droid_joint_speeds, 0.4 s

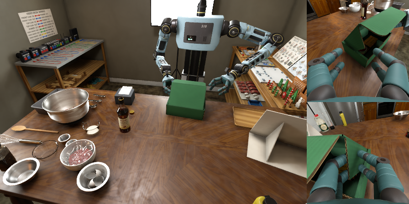R joints -19 18 -19 119 7 -25 106, 481 -105 1012, 86 38 -34, 33 -92 -20, 0, tips 19 -9 131, 19 6 130, -19 7 130, -19 -7 130. L joints -12 79 -29 129 37 -5 106, 416 173 1041, 61 -65 -46, -73 -68 -1, 66, tips 19 41 131, 19 -41 131, -19 -41 131, -19 41 131. Torso joints 857. Base. Camera 1423 59 1581, -79 -24 -56, -29 96 -1

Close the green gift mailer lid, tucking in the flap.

[0.00, 0.00, 0.00, 0.00, 0.00, 0.00, 0.00, 1.00, 0.000, 0.000, 0.000, 0.000, 0.000, 0.000, 0.000, 0.000, 0.000, 0.000, 0.000, 0.000, 0.68, 0.02, -0.29, 0.00, 1.44, -0.55, -1.30, 0.41, 0.000, 0.000, 0.000, 0.000, 0.000, 0.000, 0.000, 0.000, 0.000, 0.000, 0.000, 0.000, 0.001, 0.000, 0.000, 0.000]
